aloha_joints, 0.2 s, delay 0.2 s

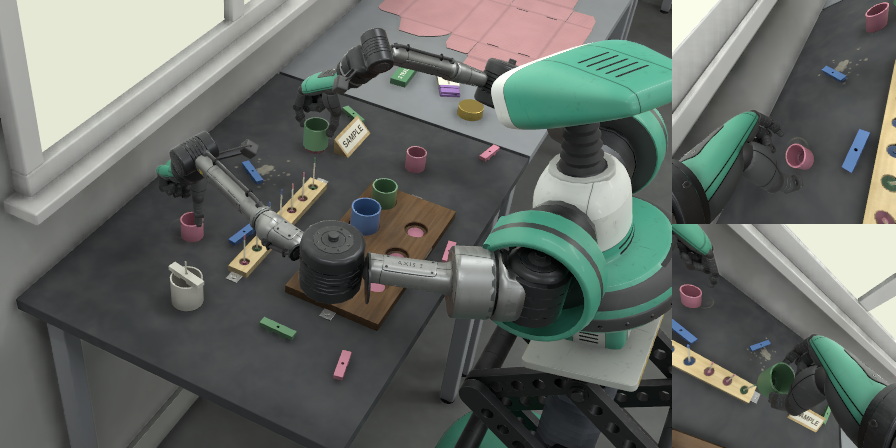R joints 87 35 -56 100 48 -93 51, 613 -113 150, 1 1 -100, 100 -1 1, 29, tips 15 16 124, 15 74 125, 6 45 63, -10 41 57, -22 41 51. L joints 104 28 -88 52 101 -56 -19, 731 144 76, -1 -1 -100, -76 64 1, 46, tips 16 -5 125, 15 -89 126, 6 -43 74, -10 -41 66, -22 -40 59. Torso joints 157. Base. Camera -69 1248 1191, 32 -69 -65, -88 -46 7
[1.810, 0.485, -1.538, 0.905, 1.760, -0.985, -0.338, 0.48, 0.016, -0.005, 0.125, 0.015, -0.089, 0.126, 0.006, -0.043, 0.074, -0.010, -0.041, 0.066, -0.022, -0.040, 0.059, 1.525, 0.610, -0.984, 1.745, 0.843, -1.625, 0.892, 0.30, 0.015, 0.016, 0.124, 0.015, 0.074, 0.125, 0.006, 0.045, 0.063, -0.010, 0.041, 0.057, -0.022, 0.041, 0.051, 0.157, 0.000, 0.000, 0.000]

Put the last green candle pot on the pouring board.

[1.791, 0.462, -1.536, 0.865, 1.753, -0.962, -0.361, 0.48, 0.016, -0.005, 0.125, 0.015, -0.089, 0.126, 0.006, -0.043, 0.074, -0.010, -0.041, 0.065, -0.021, -0.040, 0.059, 1.513, 0.460, -1.046, 1.955, 0.790, -1.826, 1.165, 0.15, 0.016, 0.028, 0.122, 0.016, 0.062, 0.123, 0.006, 0.045, 0.062, -0.010, 0.042, 0.056, -0.021, 0.041, 0.051, 0.157, 0.000, 0.000, 0.000]
